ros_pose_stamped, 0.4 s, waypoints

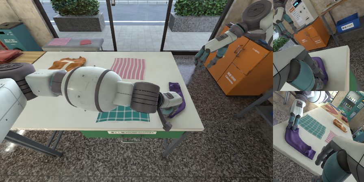R 742 -377 937, 0 1 -100, -3 100 1, 31, tips 21 32 153, 30 83 155, 6 84 154. L 512 -157 824, 9 -12 -99, -58 80 -15, 0, tips 21 -45 154, 32 -63 155, 6 -63 154. Base. Head 0 48. Camera 244 0 1276, 67 0 -74, 0 -100 0
right_pose: {position: {x: 0.7421, y: -0.3769, z: 0.9367}, orientation: {x: -0.016, y: 1.000, z: 0.003, w: 0.001}}
right_gripper: {position: 0.0309}
right_thumb: {thumb_x: 0.0211, thumb_y: 0.0322, thumb_z: 0.1530}
right_index: {index_x: 0.0296, index_y: 0.0832, index_z: 0.1546}
right_middle: {middle_x: 0.0055, middle_y: 0.0839, middle_z: 0.1544}
left_pose: {position: {x: 0.5119, y: -0.1567, z: 0.8238}, orientation: {x: -0.305, y: 0.949, z: -0.072, w: 0.024}}
left_gripper: {position: 0.0000}
left_thumb: {thumb_x: 0.0213, thumb_y: -0.0447, thumb_z: 0.1541}
left_index: {index_x: 0.0317, index_y: -0.0632, index_z: 0.1552}
left_middle: {middle_x: 0.0063, middle_y: -0.0635, middle_z: 0.1545}
base: {forward: 0.0000, left: 0.0000, turn_left: 0.000}
head: {pan: 0.003, tilt: 0.838}

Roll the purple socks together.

right_pose: {position: {x: 0.7425, y: -0.3773, z: 0.9364}, orientation: {x: -0.016, y: 1.000, z: 0.003, w: 0.001}}
right_thumb: {thumb_x: 0.0211, thumb_y: 0.0323, thumb_z: 0.1530}
right_index: {index_x: 0.0300, index_y: 0.0835, index_z: 0.1542}
right_middle: {middle_x: 0.0058, middle_y: 0.0843, middle_z: 0.1538}
left_pose: {position: {x: 0.5128, y: -0.1577, z: 0.8235}, orientation: {x: -0.305, y: 0.950, z: -0.062, w: 0.021}}
left_thumb: {thumb_x: 0.0253, thumb_y: -0.0809, thumb_z: 0.1382}
left_index: {index_x: 0.0278, index_y: -0.0398, index_z: 0.1434}
left_middle: {middle_x: 0.0068, middle_y: -0.0525, middle_z: 0.1490}
base: {forward: 0.0000, left: 0.0001, turn_left: 0.000}
